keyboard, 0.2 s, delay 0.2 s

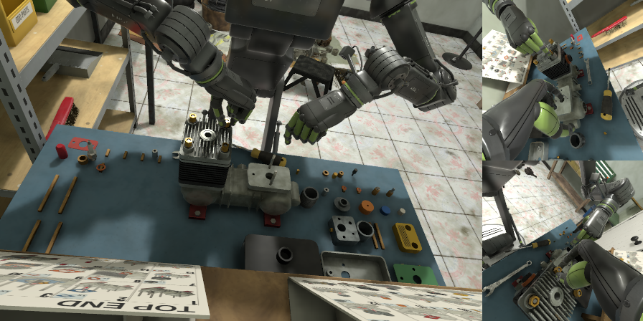R 51 437 494, 0 100 0, 96 0 29, 0, tips 13 36 124, 16 58 126, 7 44 64, -10 41 57, -22 41 52. L 234 481 517, 0 100 1, 95 0 30, 39, tips 15 -10 124, 15 -84 125, 7 -43 74, -10 -40 66, -21 -39 60. Base. Camera 662, 13 74 66, 98 -18 0

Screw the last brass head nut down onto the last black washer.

R> z10 thumb 1 -5 0 index -1 5 0 middle 0 -1 2 ring 0 0 2 little 0 -1 2
